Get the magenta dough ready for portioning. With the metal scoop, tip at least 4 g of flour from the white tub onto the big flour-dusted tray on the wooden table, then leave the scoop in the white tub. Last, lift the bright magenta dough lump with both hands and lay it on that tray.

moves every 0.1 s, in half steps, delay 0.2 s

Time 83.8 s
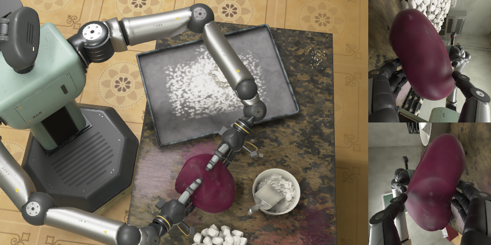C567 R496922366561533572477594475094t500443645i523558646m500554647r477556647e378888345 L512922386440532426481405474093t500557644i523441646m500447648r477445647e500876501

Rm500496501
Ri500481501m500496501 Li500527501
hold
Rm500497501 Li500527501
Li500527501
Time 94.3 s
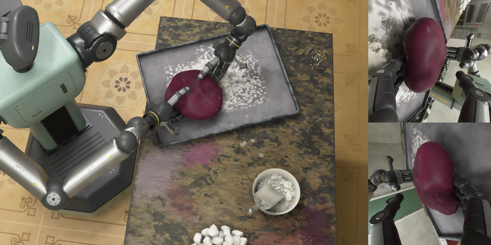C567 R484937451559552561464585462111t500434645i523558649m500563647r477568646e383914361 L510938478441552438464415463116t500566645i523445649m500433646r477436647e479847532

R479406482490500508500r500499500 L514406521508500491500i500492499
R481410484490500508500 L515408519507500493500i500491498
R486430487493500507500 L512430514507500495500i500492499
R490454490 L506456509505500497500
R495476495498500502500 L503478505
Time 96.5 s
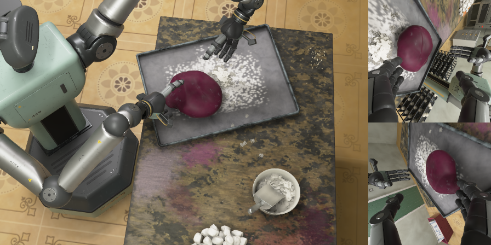C567 R478910444553564555456576453112t500434645i523564647m500564647r477565646e390891358 L516911485447564444456423454113t500566645i523436647m500436646r477436647e470828528

hold
hold
hold
hold
hold
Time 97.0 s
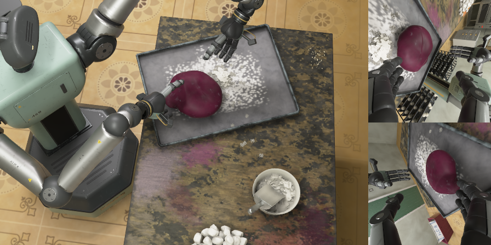C567 R478910444553564555456576453112t500434645i523564647m500564647r477565646e390891358 L516911485447564444456423454113t500566645i523436647m500436646r477436647e470828528

done
